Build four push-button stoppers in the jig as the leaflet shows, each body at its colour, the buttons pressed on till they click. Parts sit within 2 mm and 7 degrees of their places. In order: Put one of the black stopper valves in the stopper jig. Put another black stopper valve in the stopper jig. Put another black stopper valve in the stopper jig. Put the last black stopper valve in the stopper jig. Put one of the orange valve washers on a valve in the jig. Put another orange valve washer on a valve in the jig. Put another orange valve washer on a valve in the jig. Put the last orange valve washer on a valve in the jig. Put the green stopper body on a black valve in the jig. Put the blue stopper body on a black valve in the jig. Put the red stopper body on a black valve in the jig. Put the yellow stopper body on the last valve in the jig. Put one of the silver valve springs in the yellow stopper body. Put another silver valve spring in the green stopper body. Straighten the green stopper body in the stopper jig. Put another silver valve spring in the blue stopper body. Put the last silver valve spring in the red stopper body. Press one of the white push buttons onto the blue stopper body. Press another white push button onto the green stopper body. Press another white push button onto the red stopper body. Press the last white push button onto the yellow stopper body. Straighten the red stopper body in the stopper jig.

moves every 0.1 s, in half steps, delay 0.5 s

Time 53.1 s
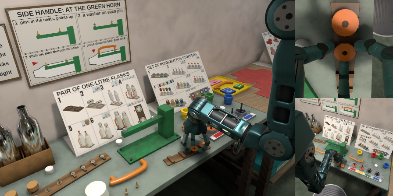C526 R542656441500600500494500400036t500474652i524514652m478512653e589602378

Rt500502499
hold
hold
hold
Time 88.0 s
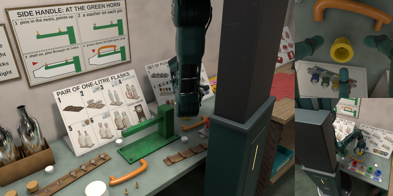C526 R547639506500600500404500473074t500455653i539523653m461523653e532602437

R500500500500498500500
R500504500t500503500i497498500m503498500
R503522501t500505500i495497500m505497500
R504540500t500505500
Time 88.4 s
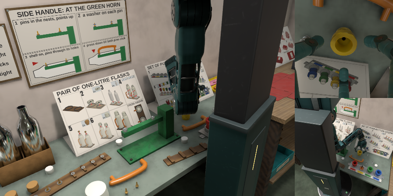C526 R544640509500600500404500471074t500455653i539523653m461523653e532602442

R502542499t500505500i495497500m505497500
R500532500t500505500i495497500m505497500
R500516500t500505500i495497500m505497500
Rt500505500i495497500m505497500
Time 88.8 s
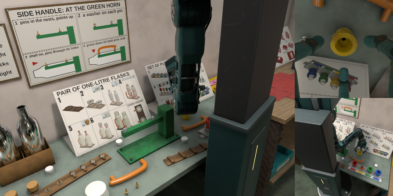C526 R544642509500600500405500470069t500457653i537521653m463521653e532602441

Rt500505500i495497500m505497500
R500500500t500505500i495497500m505497500
Rt500501499i498499499m502499499
R500498500t500504499i494497498m506497498
